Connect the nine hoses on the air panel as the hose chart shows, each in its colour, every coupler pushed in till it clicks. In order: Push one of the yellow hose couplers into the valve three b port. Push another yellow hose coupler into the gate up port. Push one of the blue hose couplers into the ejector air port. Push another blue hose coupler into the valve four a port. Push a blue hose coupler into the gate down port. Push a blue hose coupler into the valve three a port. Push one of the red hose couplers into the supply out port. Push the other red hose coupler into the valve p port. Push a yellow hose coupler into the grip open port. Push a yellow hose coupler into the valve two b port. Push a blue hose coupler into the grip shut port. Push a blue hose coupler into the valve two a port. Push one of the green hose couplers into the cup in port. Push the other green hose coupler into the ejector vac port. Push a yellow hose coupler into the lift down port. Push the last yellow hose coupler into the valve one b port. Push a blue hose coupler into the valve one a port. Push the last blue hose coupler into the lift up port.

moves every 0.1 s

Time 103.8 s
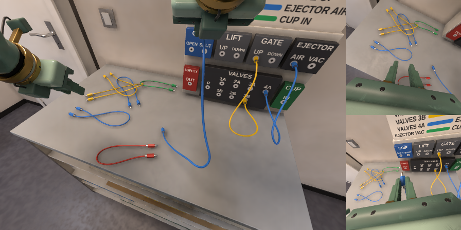C546 R517529331507561579600500491012e584510293 L433564332507582557599500488028e370523259 E500546

R539545493486504501500e533524496
R540541497487504501500e535527493
R539536499488504501500e533526491
R535532499490504501500e529525490
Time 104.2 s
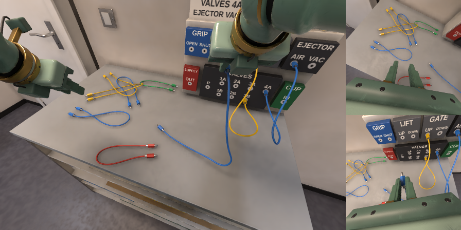C546 R532545329509574566599500486012e600522290 L433564332507582557599500488028e370523259 E500546

R530527499491504501500e524522490
R525522499493503501500
R514513499496501500500
hold
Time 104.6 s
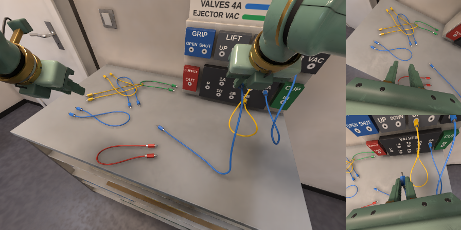C546 R544557329511582557598500482012e608530286 L433564332507582557599500489028e370523259 E500546

hold
hold
hold
hold
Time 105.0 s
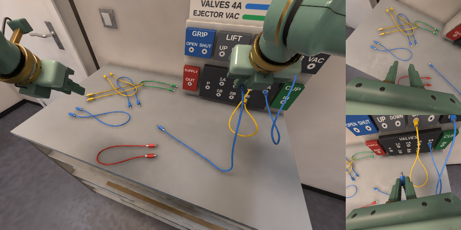C546 R544557329511582556598500482012e608530286 L433564332507582557599500489028e370523259 E500546

hold
hold
hold
hold
